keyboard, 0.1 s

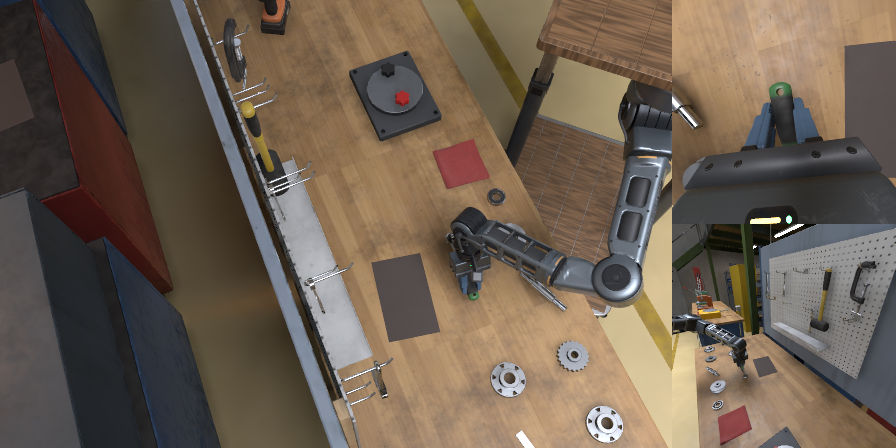R 268 1742 550, 10 91 -40, -96 -2 -28, 29. Camera 1795, -5 92 39, 100 5 0

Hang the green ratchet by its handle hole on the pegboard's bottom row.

> a4 r24 s4 e4 j1 x29
